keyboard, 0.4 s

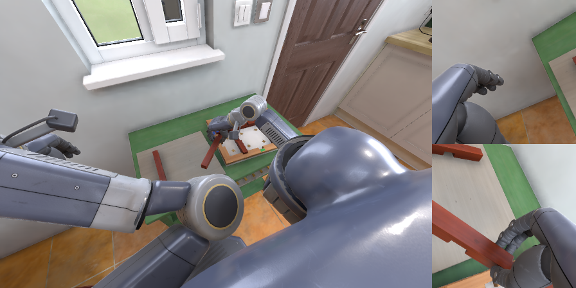R 7 510 423, -1 100 4, -92 -2 38, 18, tips 15 31 124, 23 64 125, 6 64 125, -10 42 56, -22 42 51. L -324 309 168, 0 100 0, 58 0 -81, 96, tips 15 12 123, 21 -106 124, 4 -106 125, -13 -107 122, -28 -104 102. Base. Camera 1370, 0 79 62, 100 0 0

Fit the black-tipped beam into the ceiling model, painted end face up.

R> d97 f1 w48 e30 x15
